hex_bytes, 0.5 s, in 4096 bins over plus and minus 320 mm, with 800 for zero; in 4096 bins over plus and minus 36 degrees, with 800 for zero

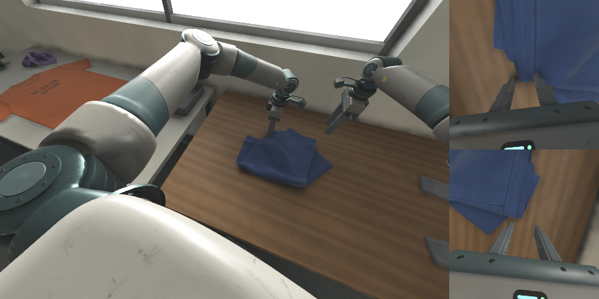R 444 524 497, -9 99 4, 37 -1 93, 50. L 226 611 560, 0 100 0, -37 0 -93, 44. Base. Head 32 54. Camera 1432, 0 81 59, 100 0 0

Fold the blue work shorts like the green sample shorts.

8008008008008008009CA8047FC82B800800800A81800800800800800
